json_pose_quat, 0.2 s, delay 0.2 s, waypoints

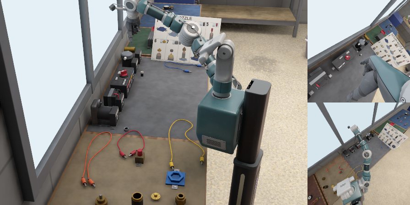R 648 -294 361, -15 23 -96, 52 -81 -27, 71, tips 16 -12 123, 16 106 124, 6 44 74, -10 40 67, -21 39 59. Base. Camera -312 1356 1128, 38 -77 -52, -89 -45 0
{"arm": {"position": [0.648, -0.294, 0.361], "rotation": [0.132, -0.950, -0.280, 0.041], "gripper": 0.071, "thumb": [0.016, -0.012, 0.123], "index": [0.016, 0.106, 0.124], "middle": [0.006, 0.044, 0.074], "ring": [-0.010, 0.040, 0.067], "little": [-0.021, 0.039, 0.059]}, "base": [0.000, 0.000, 0.000]}

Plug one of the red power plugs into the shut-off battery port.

{"arm": {"position": [0.626, -0.238, 0.328], "rotation": [0.128, -0.916, -0.380, 0.013], "gripper": 0.046, "thumb": [0.015, 0.007, 0.124], "index": [0.015, 0.089, 0.125], "middle": [0.006, 0.044, 0.076]}, "base": [-0.001, -0.001, 0.000]}
